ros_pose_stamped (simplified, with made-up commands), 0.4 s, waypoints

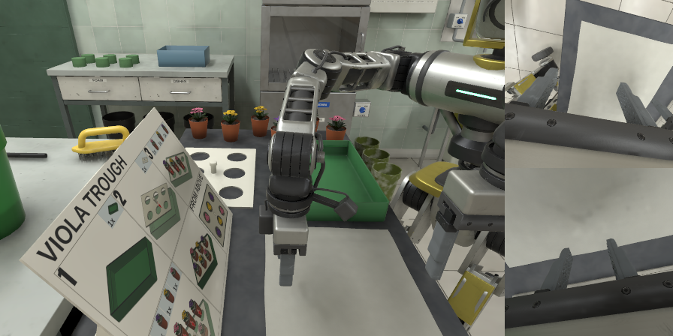R 563 -27 62, 0 0 -100, 59 81 0, 50. L 459 192 180, 0 0 -100, 80 -60 0, 85. Base. Camera 840 274 466, -50 -72 -47, -82 57 1
right_pose: {position: {x: 0.5634, y: -0.0271, z: 0.0618}, orientation: {x: -0.310, y: -0.951, z: 0.000, w: 0.002}}
right_gripper: {position: 0.0500}
left_pose: {position: {x: 0.4587, y: 0.1924, z: 0.1797}, orientation: {x: -0.894, y: -0.447, z: -0.001, w: 0.000}}
left_gripper: {position: 0.0850}
base: {forward: 0.0000, left: 0.0000, turn_left: 0.000}

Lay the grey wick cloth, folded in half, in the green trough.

right_pose: {position: {x: 0.5642, y: -0.0274, z: 0.0624}, orientation: {x: -0.309, y: -0.951, z: -0.002, w: -0.001}}
left_pose: {position: {x: 0.4450, y: 0.1732, z: 0.1566}, orientation: {x: -0.810, y: -0.587, z: -0.001, w: 0.001}}
left_gripper: {position: 0.0780}
base: {forward: -0.0001, left: 0.0001, turn_left: 0.000}
